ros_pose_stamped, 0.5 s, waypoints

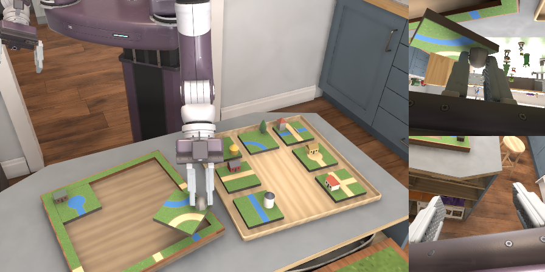R 288 -177 210, 70 51 -50, 71 -56 43, 94. L 500 440 118, 65 28 -71, -40 92 0, 24. Base. Camera 993 633 688, -74 -28 -61, -35 94 0
right_pose: {position: {x: 0.2882, y: -0.1769, z: 0.2104}, orientation: {x: -0.727, y: -0.470, z: -0.500, w: 0.025}}
right_gripper: {position: 0.0940}
left_pose: {position: {x: 0.5005, y: 0.4401, z: 0.1179}, orientation: {x: -0.186, y: 0.906, z: 0.078, w: 0.372}}
left_gripper: {position: 0.0240}
base: {forward: 0.0000, left: 0.0000, turn_left: 0.000}

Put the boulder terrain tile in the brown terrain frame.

right_pose: {position: {x: 0.2883, y: -0.1771, z: 0.2103}, orientation: {x: -0.726, y: -0.470, z: -0.501, w: 0.025}}
left_pose: {position: {x: 0.6180, y: 0.3362, z: 0.1014}, orientation: {x: 0.020, y: 0.925, z: -0.012, w: 0.380}}
left_gripper: {position: 0.0000}
